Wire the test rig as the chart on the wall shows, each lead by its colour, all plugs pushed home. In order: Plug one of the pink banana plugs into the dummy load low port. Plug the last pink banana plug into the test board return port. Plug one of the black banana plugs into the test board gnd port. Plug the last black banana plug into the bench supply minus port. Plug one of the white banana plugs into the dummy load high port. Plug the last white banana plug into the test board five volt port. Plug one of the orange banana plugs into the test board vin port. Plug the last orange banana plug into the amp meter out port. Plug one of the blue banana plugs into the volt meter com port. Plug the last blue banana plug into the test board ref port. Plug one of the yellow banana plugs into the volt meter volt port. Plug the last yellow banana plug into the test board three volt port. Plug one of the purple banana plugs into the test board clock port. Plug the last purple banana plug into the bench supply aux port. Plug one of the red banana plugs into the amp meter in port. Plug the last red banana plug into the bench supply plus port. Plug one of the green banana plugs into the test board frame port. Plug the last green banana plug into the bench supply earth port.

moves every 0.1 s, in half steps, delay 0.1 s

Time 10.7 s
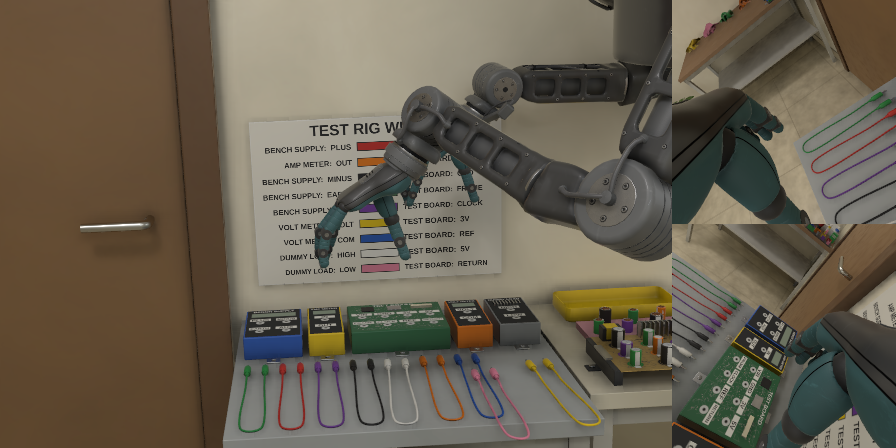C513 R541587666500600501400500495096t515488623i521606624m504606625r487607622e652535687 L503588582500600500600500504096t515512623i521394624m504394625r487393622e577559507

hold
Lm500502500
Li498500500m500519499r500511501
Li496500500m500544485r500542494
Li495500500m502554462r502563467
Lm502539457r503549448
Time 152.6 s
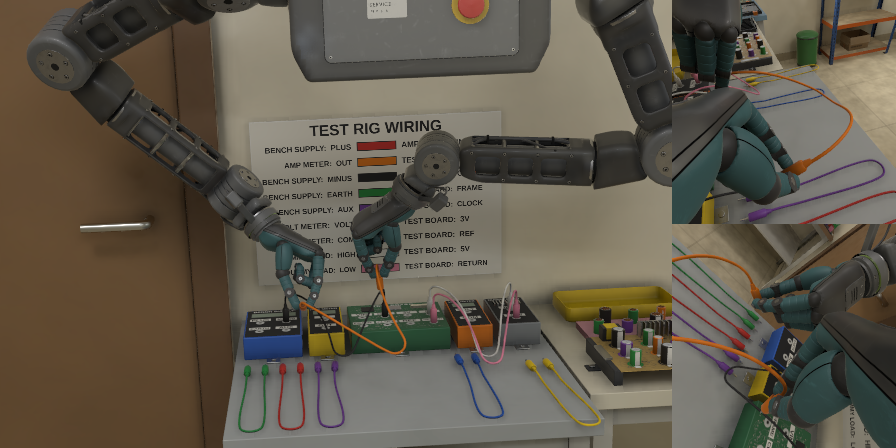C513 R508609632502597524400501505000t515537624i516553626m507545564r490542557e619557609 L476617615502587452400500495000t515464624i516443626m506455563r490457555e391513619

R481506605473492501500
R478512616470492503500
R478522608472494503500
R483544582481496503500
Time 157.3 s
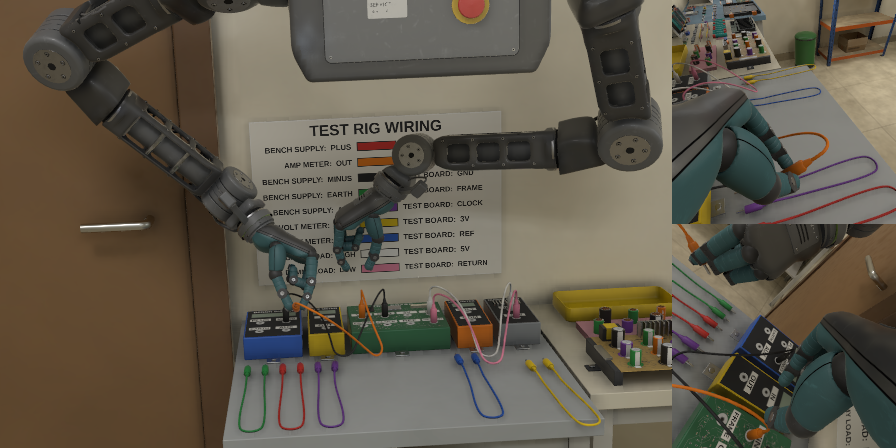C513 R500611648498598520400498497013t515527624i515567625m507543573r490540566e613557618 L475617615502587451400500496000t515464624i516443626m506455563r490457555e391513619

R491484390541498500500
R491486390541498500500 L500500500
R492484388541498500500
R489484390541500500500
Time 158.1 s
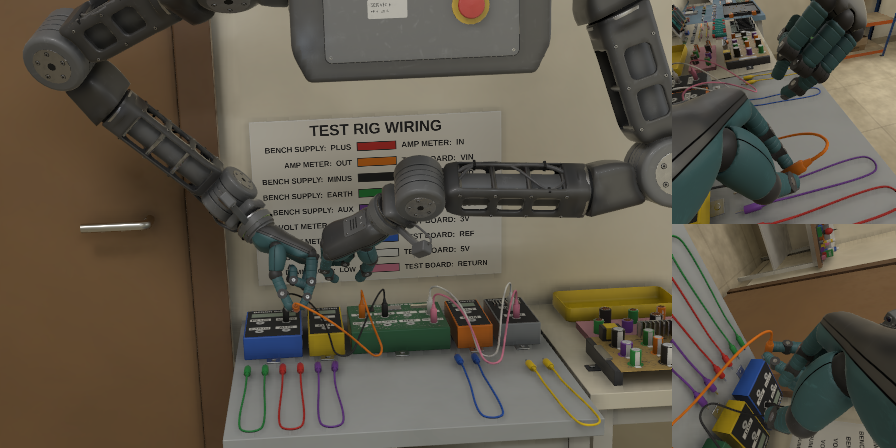C513 R494604604497571570400500496013t515527624i515567625m507543574r490540566e607564578 L475617615502587451400500496000t515464624i516443626m506455563r490457555e391513619

R413516476539500500500e408518480
R423532495533500500500
R455542507518498501500
R483538510
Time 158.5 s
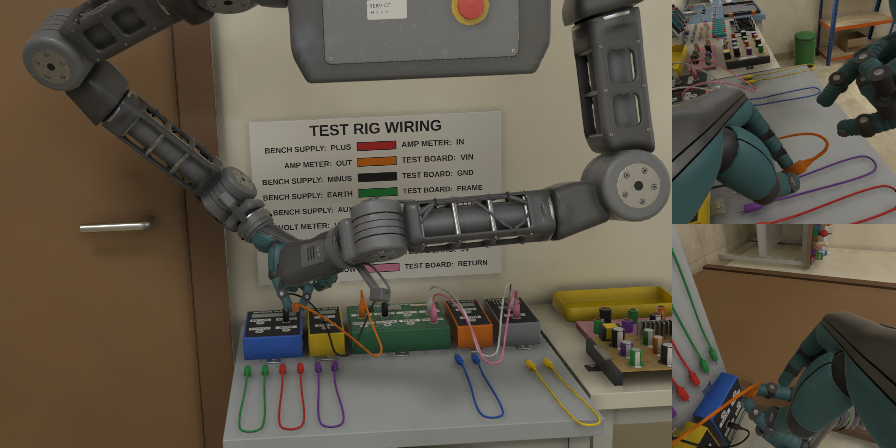C513 R476608600497550586400501496013t515527624i515567625m507543574r490540566e590566576 L475617615502587451400500496000t515464624i516443626m506455563r490457555e391513619

R500524506
hold
R500500500500500500500
hold
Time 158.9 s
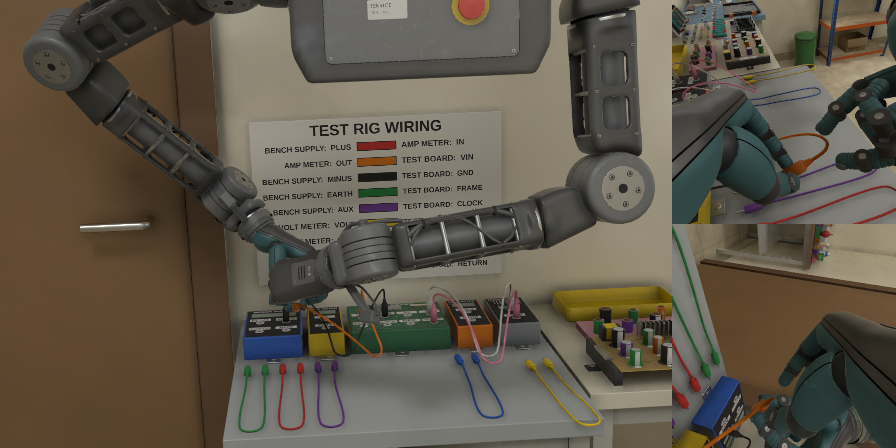C513 R476611601496550586400501495013t515527624i515567625m507543574r490540566e590567577 L475617615502587451400500496000t515464624i516443626m506455563r490457555e391513619

R499502504t499504500i500495500
R495514526
R492524546t500504500i500495500
R494520540t500504500i500495500
Rt500504500i500495500
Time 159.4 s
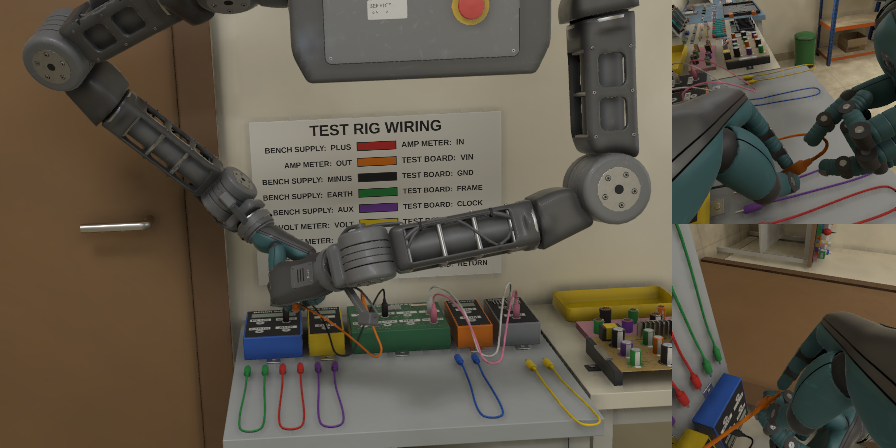C513 R475614607496550586400501495006t515531624i515562625m507543574r490540566e588567580 L475617615502587451400500496000t515464624i516443626m506455563r490457555e391513619

Rt500504500i501495500
Rt500504500i501494500
Rt500504500i501495500
Rt500504500i500499500
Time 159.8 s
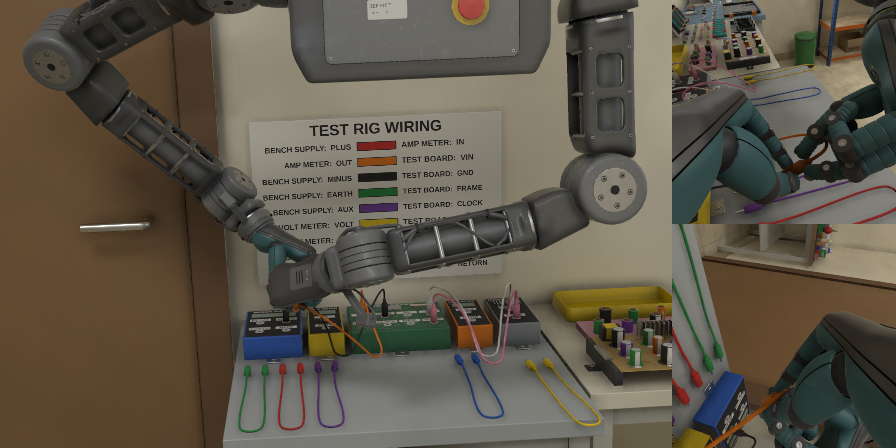C513 R475615607496550586400501495000t515536624i516556626m507543574r490540566e588567580 L475617615502587451400500496000t515464624i516442626m506455563r490457555e391513619

Rt500502500i500496499
Rt501505498i501491497m500500499r500500498 Lt501490497i502512496
Rt501506498i502490497m500500497r500500497
Rt501509497i502489496r500500497
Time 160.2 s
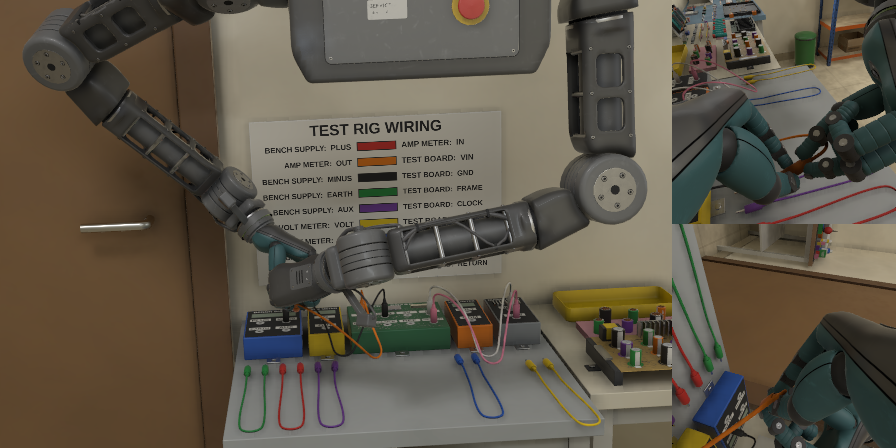C513 R475615607496550586400501495000t515537624i516555626m507543573r490540565e588567580 L475617615502587451400500496000t515464624i516442626m506455563r490457555e391513619

Rt500506499i501492498m500500497r500500497
Rt500505499i501494498m500500497r500500497
Rr500501498 Lt501492498i502509497
Ri501493498m500501498 Lt500497499i500503499
